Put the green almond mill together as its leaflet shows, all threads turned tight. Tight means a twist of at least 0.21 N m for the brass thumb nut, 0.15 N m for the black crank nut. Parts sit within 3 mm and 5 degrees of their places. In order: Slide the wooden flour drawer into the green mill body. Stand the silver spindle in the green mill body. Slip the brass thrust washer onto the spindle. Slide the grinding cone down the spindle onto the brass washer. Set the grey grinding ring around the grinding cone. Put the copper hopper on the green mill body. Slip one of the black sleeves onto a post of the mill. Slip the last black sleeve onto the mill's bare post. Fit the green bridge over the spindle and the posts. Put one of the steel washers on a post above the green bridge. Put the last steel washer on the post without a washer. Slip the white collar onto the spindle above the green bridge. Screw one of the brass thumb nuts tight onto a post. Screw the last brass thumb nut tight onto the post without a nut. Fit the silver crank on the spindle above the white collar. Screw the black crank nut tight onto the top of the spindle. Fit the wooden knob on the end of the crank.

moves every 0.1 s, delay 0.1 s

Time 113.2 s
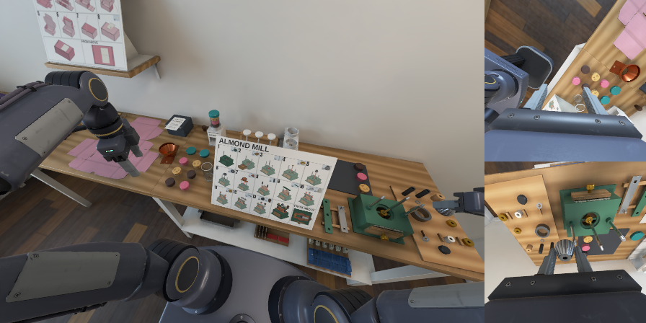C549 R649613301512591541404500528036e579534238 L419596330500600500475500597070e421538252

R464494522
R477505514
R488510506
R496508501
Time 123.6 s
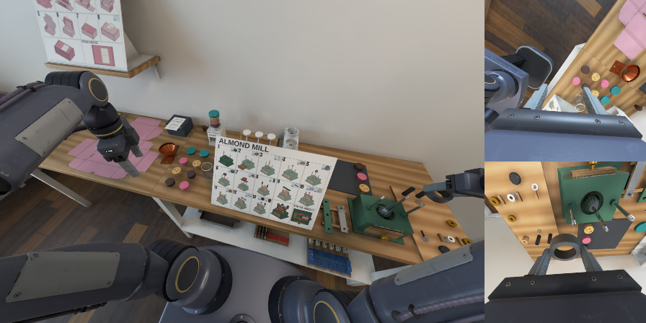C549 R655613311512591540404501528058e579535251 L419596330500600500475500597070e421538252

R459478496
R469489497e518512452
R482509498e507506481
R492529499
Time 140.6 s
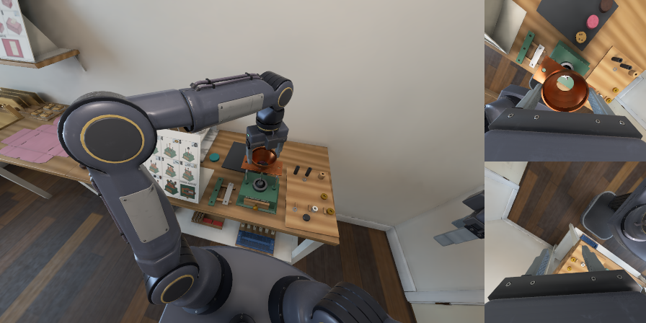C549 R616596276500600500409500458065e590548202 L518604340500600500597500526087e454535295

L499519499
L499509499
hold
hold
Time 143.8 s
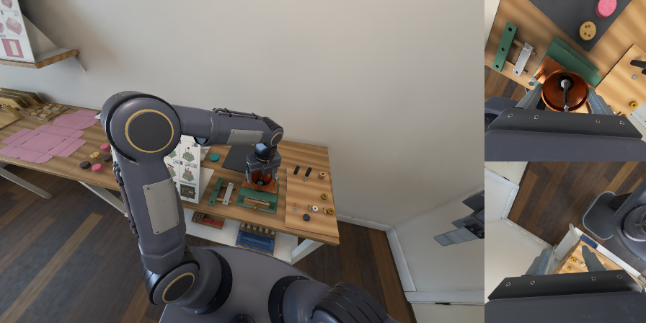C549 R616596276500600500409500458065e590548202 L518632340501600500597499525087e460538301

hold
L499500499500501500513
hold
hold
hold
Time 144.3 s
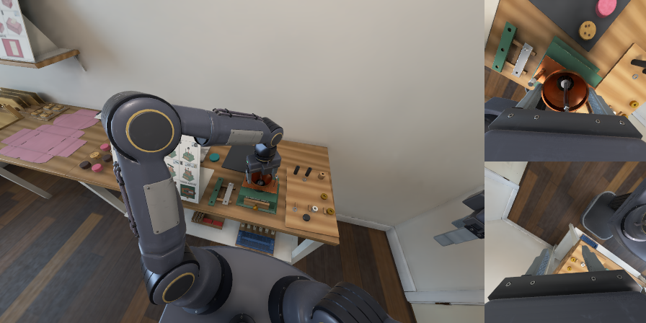C549 R616596276500600500409500458065e590548203 L519633340501600500597499524087e461538302

hold
hold
hold
hold
R493502509500498500464 L499489499
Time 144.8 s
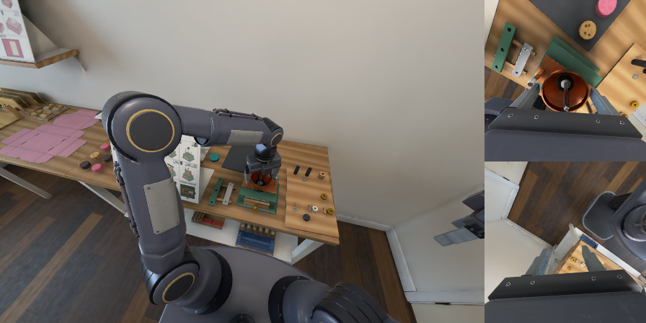C549 R616596276500600500409500458065e590548203 L518633340501600500597499524100e461538302

R486506520500496500500 L499476499
R478513534500493500500 L498461500
R473519543500490500500 L497452499500499500500
R469523549500487500500 L492453498500498500500
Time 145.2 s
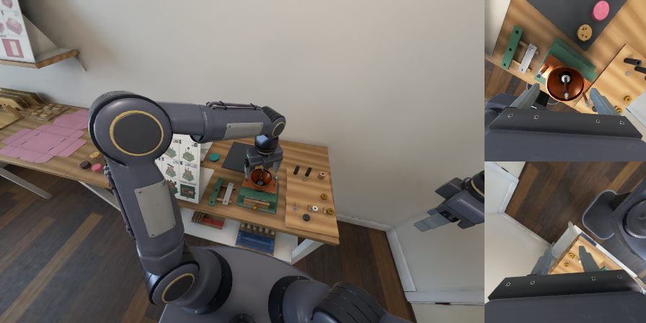C549 R612599284500600500411500454053e589544209 L518624340501600500597499524100e458536299

R469524550501485500500 L485462497500497500500
R468525552501484500500 L473473496500495500500
R468525552501483500500 L461483495500491500500
R468525552501483500500 L448489493500487500500
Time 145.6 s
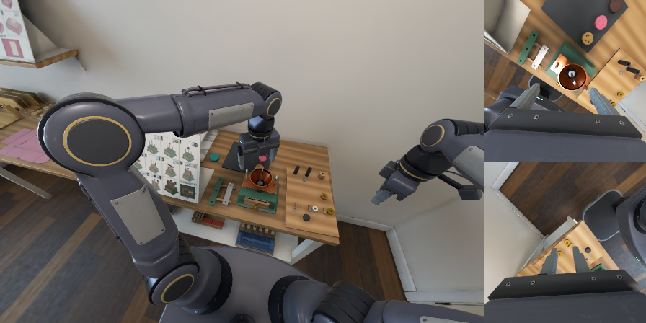C549 R598611308500600499425499434029e579534232 L511607339501600500595499530100e451534293

R469525552501483500500 L441491492500484501500
R469525551501482500500 L439492492499481501500
R469525551501482500500 L439493492499480500500
R469525553501483500500 L438493491500479500500
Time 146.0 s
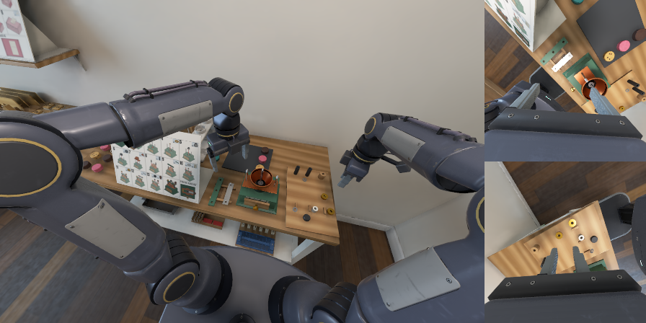C549 R586622329500600499443499418029e567533257 L487604337501600500585500552100e436533282

R469525552501484500500 L440493492500478501500
R470525551501485501500 L440492492500478501500
R471524549501487501500 L440492492500479501500
R474522543501489501500 L440492491500479501500
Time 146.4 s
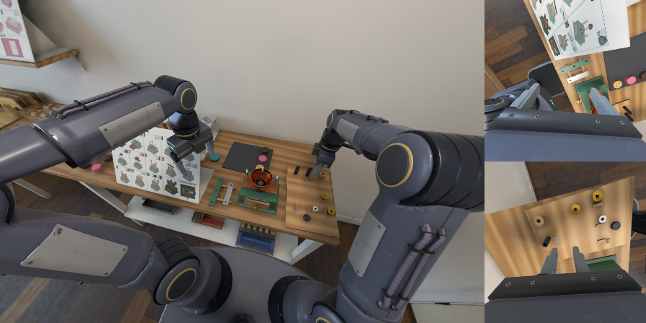C550 R575633351500600499463499407029e560540279 L461601334501600500565499576100e423536268

R478520535501491500500 L440493492500479501500
R486516524501495500500 L441493492500481500500
R492513514501497500500 L443492492500483500500
R497507506 L450493493500486501500
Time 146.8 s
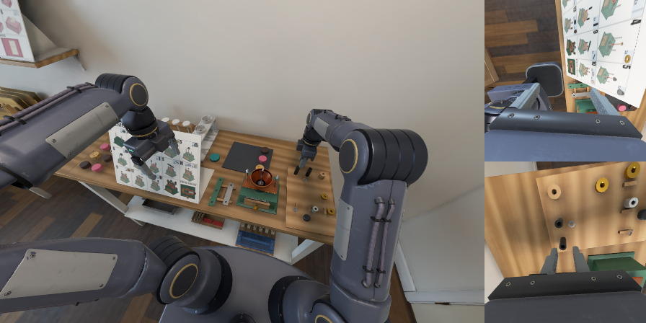C550 R567640364500600499472499404029e556550293 L439599332501600500543499590100e418538256

L458494494499490501500e498502493
L471496496500494501500
L481497497500496501500
L491498497
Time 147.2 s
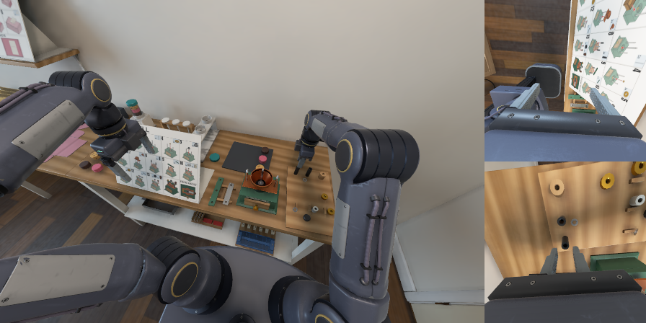C550 R566642366500600500474500404029e555551295 L420596330501600500528500596100e417540252

hold
L500499499
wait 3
L502499499
R502499498 L503500498
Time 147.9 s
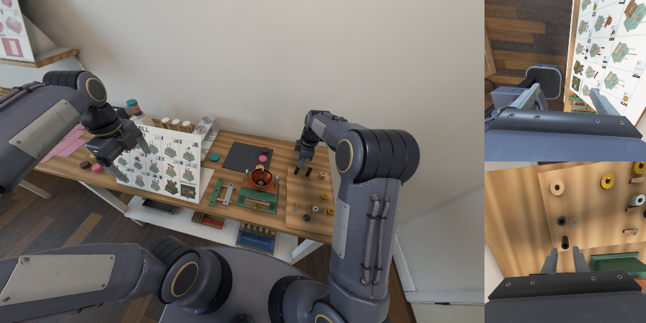C549 R566642366500600500473500404029e555551295 L419596330500600500527500596100e418539252

L503500498
hold
hold
hold
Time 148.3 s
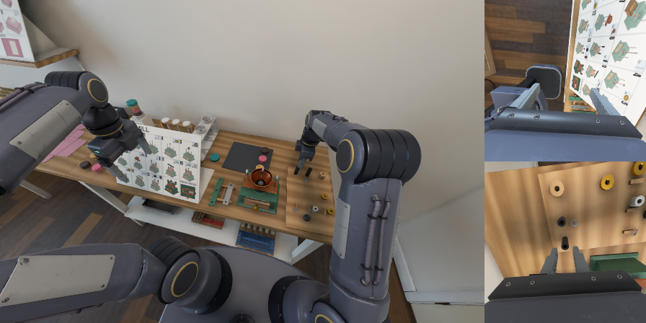C550 R567642366500600500473500404029e555551295 L419596330500600500527500596100e417539252

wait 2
R500510500
R500520500500500501500
R500526499
R500523499
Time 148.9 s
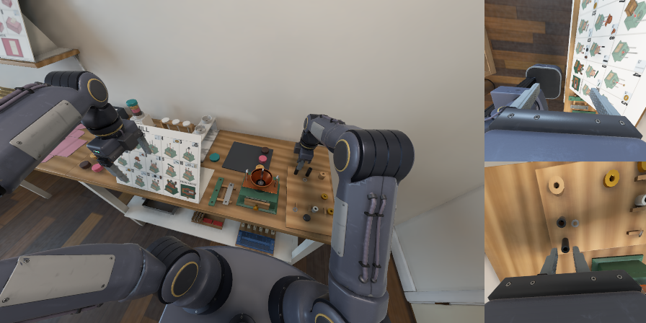C550 R566647366500600500473500404029e556553297 L419596330500600500527500596100e417539252

R500515499
R501505499501500500500
hold
R500499499500500500470
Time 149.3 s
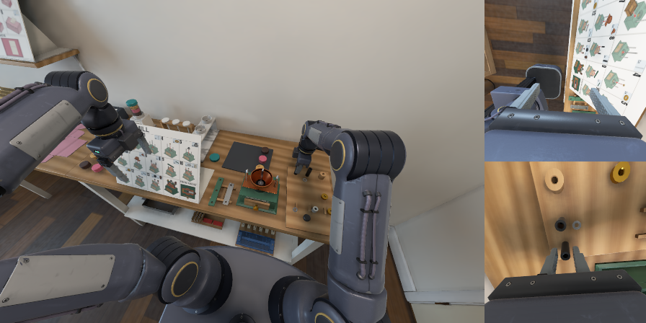C550 R566653366500600500473500404029e556555299 L419596330500600500527500596100e417539252

R500499499500500500500
hold
hold
hold
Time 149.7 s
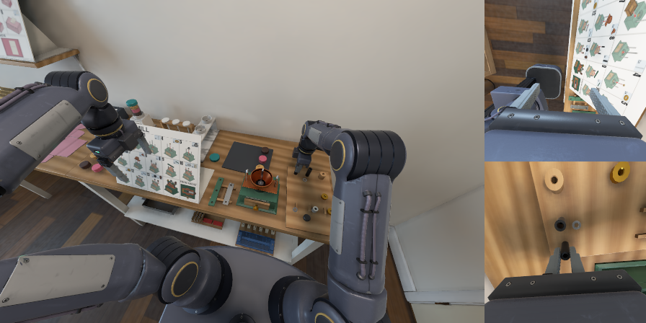C550 R566653366500600500473500404017e556555299 L419596330500600500527500596100e417539252

hold
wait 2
R500488499
R499477499
R495465497
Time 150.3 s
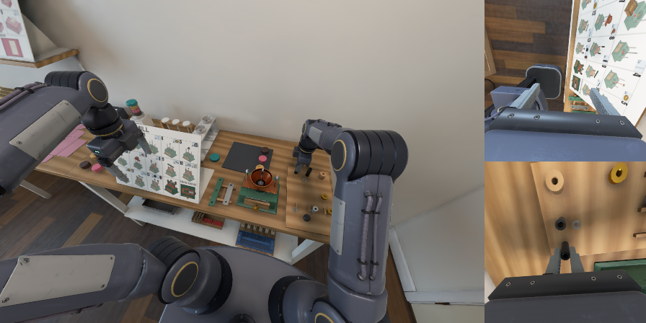C550 R566650366500600500473500404017e555554298 L419596330500600500527500596100e417539251

R489460494
R478460490
R469464486
R460468483
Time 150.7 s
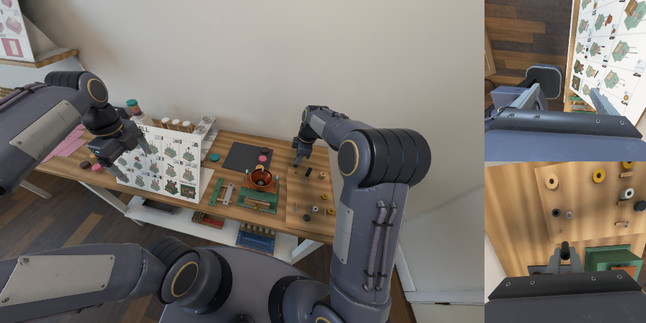C549 R559634363500600500473500404017e553548291 L419596330500600500527500596100e417539252

R454470481
R451471479
R452471479
R451470479
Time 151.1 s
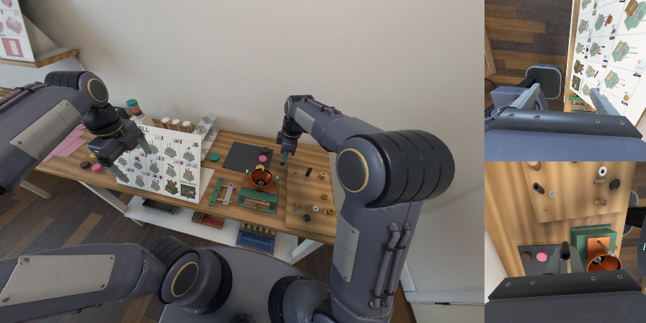C549 R540622356500600500473500404017e547542282 L419596330500600500527500596100e418539252

R451472479
R449474479
R450478479
R456487481
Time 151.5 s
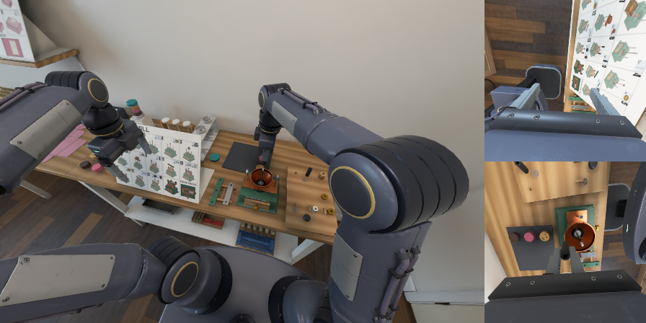C549 R521612349500600500473500404017e540538274 L419596330500600500527500596100e418539252

R464496484
R478505490
R489510494
R497508497
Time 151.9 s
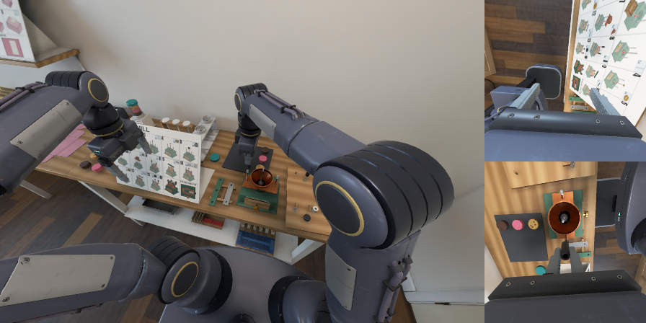C549 R506610344500600500473500404017e534538271 L420596330500600500527500596100e418539252

Re495501499
hold
hold
R501499499
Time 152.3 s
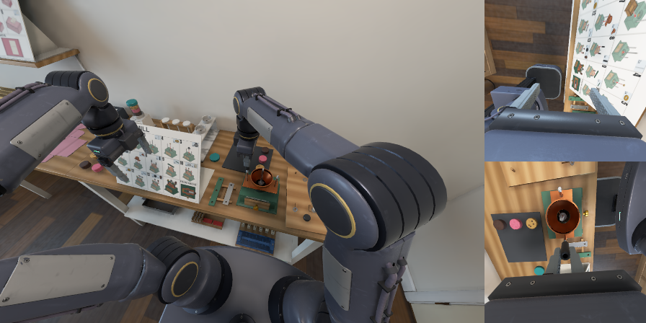C549 R505612343500600500473500404017e532539271 L420596330500600500527500596100e418539252

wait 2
R501503499
R501508499
R501511499
R501512499
R501519499
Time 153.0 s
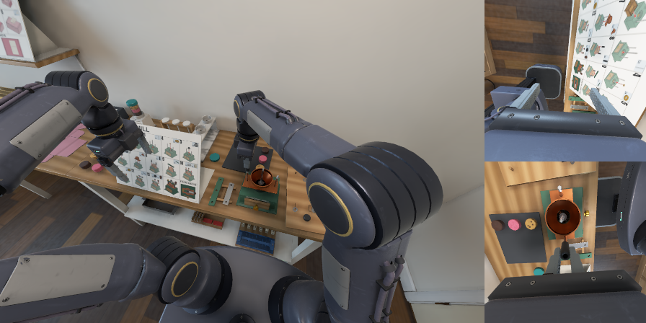C549 R505614343500600500473500404017e532539271 L420596330500600500527500596100e418539252

R501527499
R500531499
R501530499
R501524499
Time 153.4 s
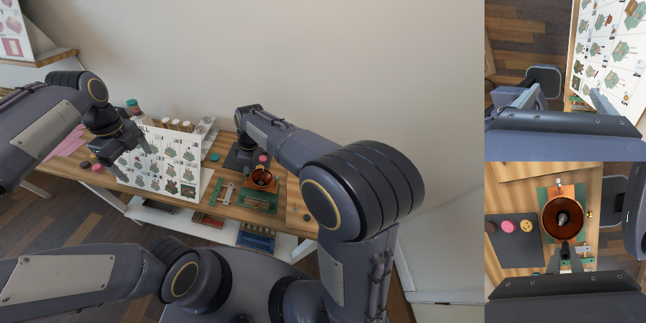C549 R505625343500600500473500404017e530540274 L420596330500600500527500596100e418539252

R501516498
R500507499
hold
R501500499
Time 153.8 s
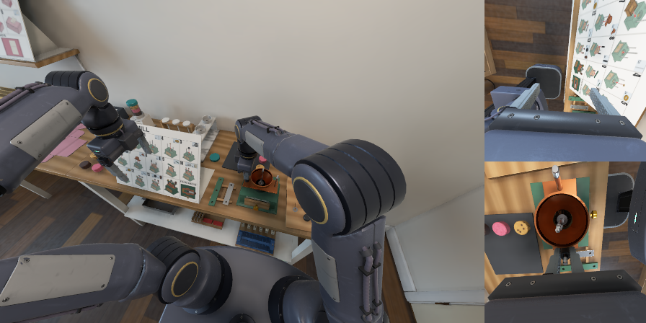C549 R505632343500600500473500404017e529542276 L420596330500600500527500596100e418539252

hold
R501500499500500500511
hold
hold
hold
